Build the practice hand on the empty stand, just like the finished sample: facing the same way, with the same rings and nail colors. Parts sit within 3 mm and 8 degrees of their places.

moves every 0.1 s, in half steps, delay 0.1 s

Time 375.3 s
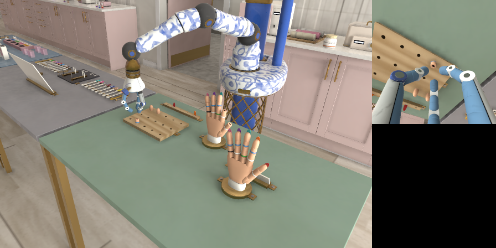C529 R448639520499600500426500567026t500479646i518510646m482510646e519544543

R502522499
R502510499
hold
hold
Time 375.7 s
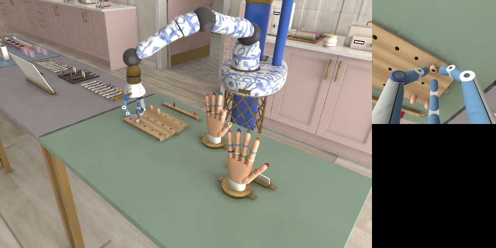C529 R448641519499600499426500567026t500479646i518510646m482510646e519546542

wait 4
R501506502499500498500
R501512502
R499522503
R499530503
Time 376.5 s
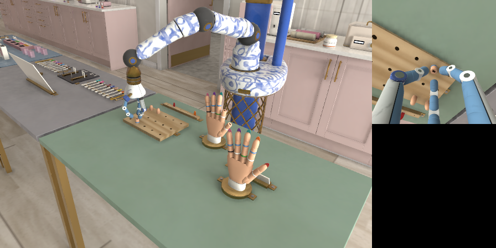C529 R448643520500600499426500567026t500479646i518510646m482510646e518547542

R501528502
R501518502
hold
R501502502
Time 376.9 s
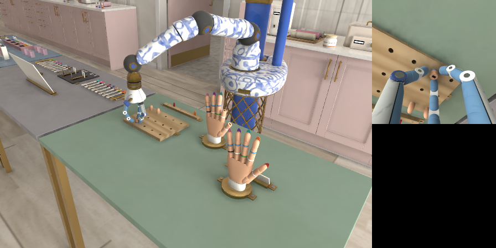C529 R448648520500600499426500567026t500479646i518510646m482510646e518550542

Rt500502500i498499500m502499500
R500500500502500499500t500504500i496498500m504498500
hold
Rt500504500i496498500m504497500
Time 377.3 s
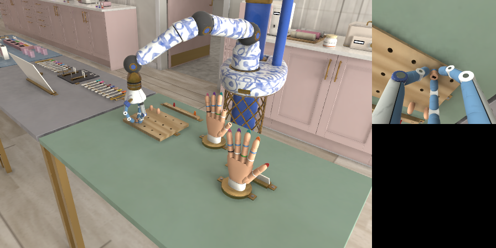C529 R448648520500600500426500567018t500483646i515509646m486509646e517550542

Rt500504500i496498500m504497500
Ri496498500m504497500
Rt500499500i499500499m501499499
Rt500505497i492495495m508495495
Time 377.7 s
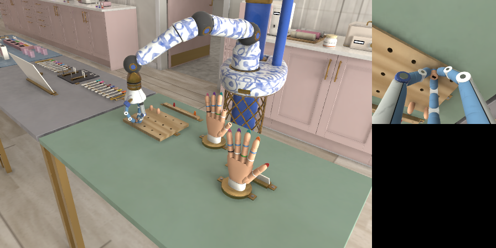C529 R448648520500600500426500567015t500484647i514508647m487507647e517550542

Rt500512494i485491491m516491490
Rt500516492i481489488m520489487
Rm519490488
Ri483489489
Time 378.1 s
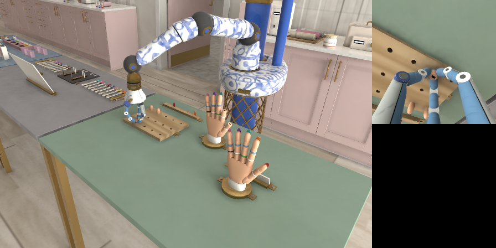C529 R448648520500600500426500567011t500485646i511508645m489506646e517550542

Rm517490489
hold
hold
R500490500
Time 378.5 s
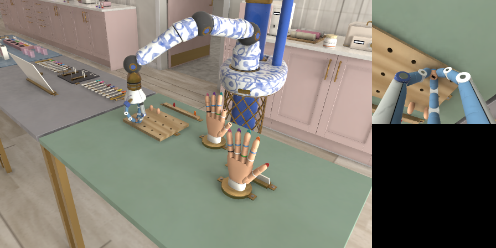C529 R448648520500600500426500567011t500485646i511508645m489506646e517550542

R502480499
R507470496
R516464492i484488489
R534458483501500502500e538458481
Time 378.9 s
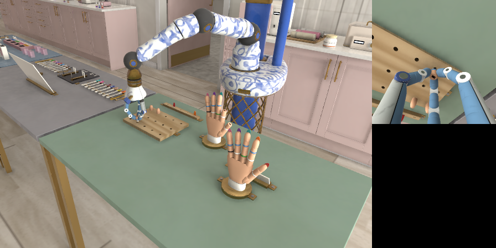C529 R451641519500600500426500567011t500485646i511507645m489506646e520545542

R553450476e552446474
R567442467503500501500
R575438464504502502500t500515492i485487489
R582438462504500502500
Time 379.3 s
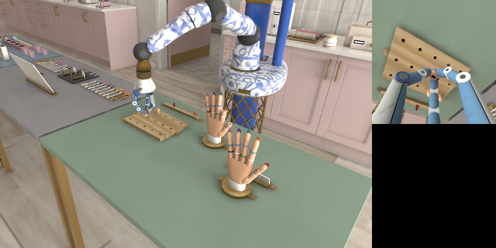C529 R466629512498600501426498567011t500485646i512507645m490506645e533532536

R584438461
R581440460503500501500
R581440460504500502500
R583442459504500502500m513489491
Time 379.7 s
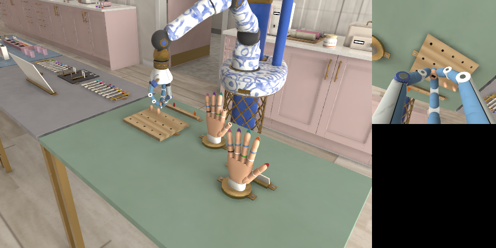C529 R482617504496600502426496567010t500485646i512507645m492506645e550520535

R583442459504500502500
R582442462
R582440462504500500500i485486489m511489492
R583442459504500500500
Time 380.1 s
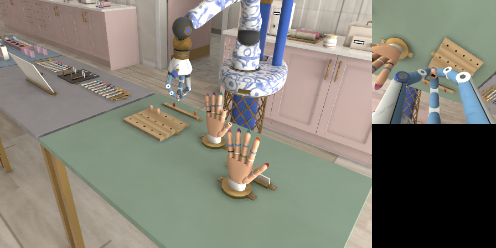C529 R503603495494600505426493567010t500484646i512507645m492506644e564511537

R583442459504500502500
R584444461
R584444461503500501500t500517491i486485489m510489492
R586452460504500502500
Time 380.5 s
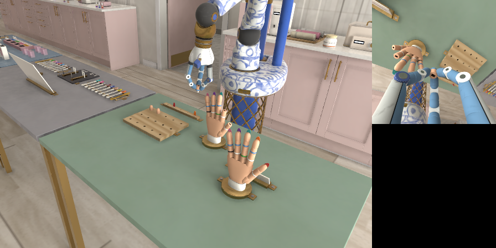C529 R519592488493600506426490567010t500484646i512507645m492505644e576507540

R587462459504500502500
R579482464m509489493
R566504473503500501500
R549532481
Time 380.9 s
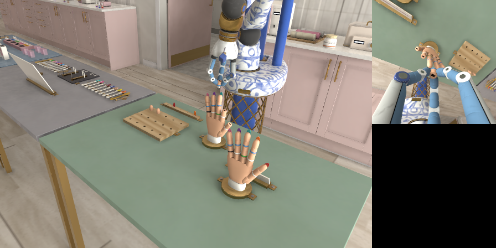C529 R536588480491599508427488567010t500484646i512507645m492505644e585507540

R535552487
R517562496500500500500e516520480
R504562502m508490494
R498548504
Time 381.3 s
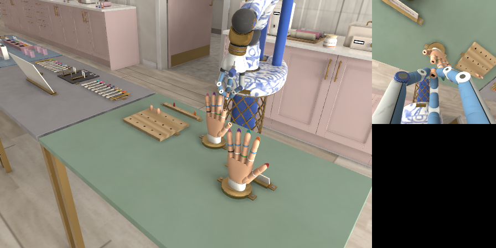C529 R541600479491599509427487567010t500484646i512507645m492505644e588511536

R498530504
R498512504
hold
R500500500t501518490i487484489m507490494
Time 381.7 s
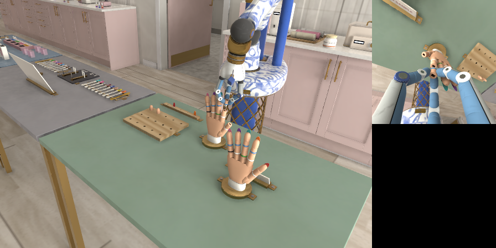C529 R541604479491599509427487567010t500484646i512507645m492505645e588512535

hold
hold
Rt501518490m506490495
hold
hold
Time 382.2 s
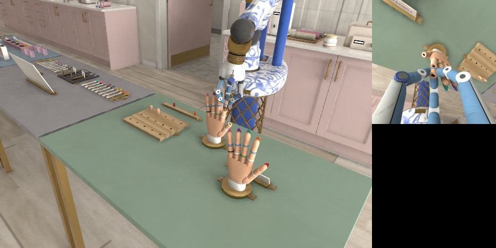C529 R541604479491599509427487567010t500484646i512506645m491505645e588512535

R498500501500498500500
R498504504497496499500
R499506506496494498500t501519490m505490496
R500506507496492498500
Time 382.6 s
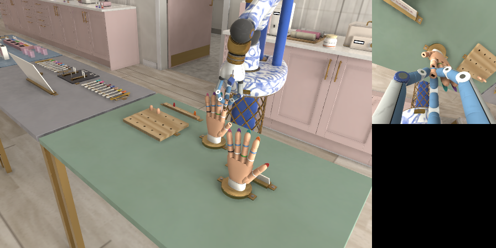C529 R540605479491599507425488565010t500484646i512506645m491505645e587511536

R499508506496494498500
R499510503
R498508501
R498508501
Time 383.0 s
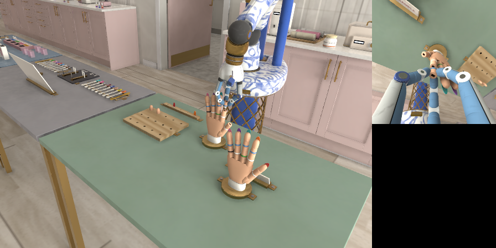C529 R540607480492600505423491563010t500484646i512506645m491505645e587510537

R499508503
R498506501t501519489i487484490m504490496
R500506500
R500506500
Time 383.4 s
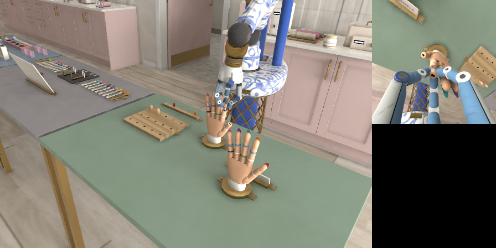C529 R540609480492600505423491563010t500484646i512506645m491505645e587511536

R499504503
R499504503
R498506501
R498506501
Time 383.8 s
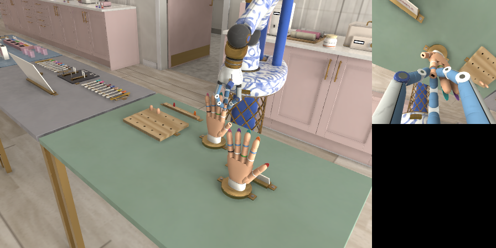C529 R540610481492600505423490563010t500484646i512506645m491505645e586511536

R498506501
R498506501
R500504500
R500502500
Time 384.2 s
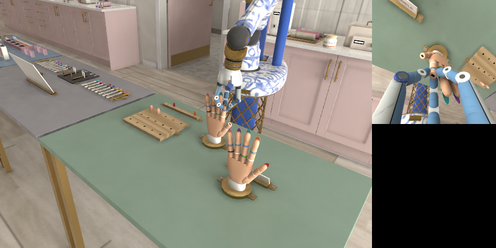C529 R540611481492600505423490563010t500484646i512506645m491505645e586512535

hold
hold
Rt501513494i491491494m503495498
Rt500503499i498497499m501498500
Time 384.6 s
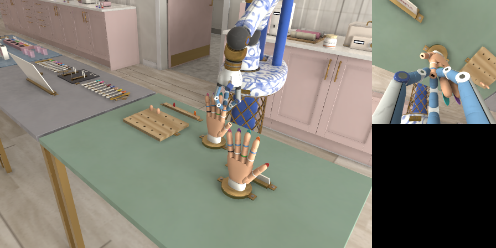C529 R540611481492600505423491563011t500484646i512507646m491505645e586512535

Rt500499500i501500500m499500500
Rt500499500i501500500m499500500
Rt500499499i502501499m498501499
Rt500498500i502501500m497501500
Rt500498499i503501500m497502500
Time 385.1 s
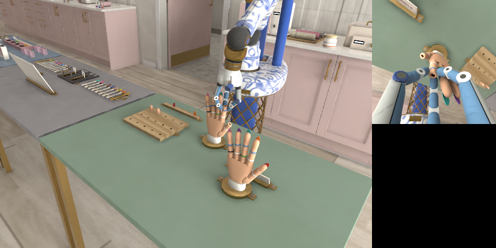C529 R540611481492600505423491563016t500481646i514508645m489506645e586512535

Rm498501500
R500496500i502501500m496503500
R502490499t500501501m496503501
R502478499t500501501i501501501m496503501
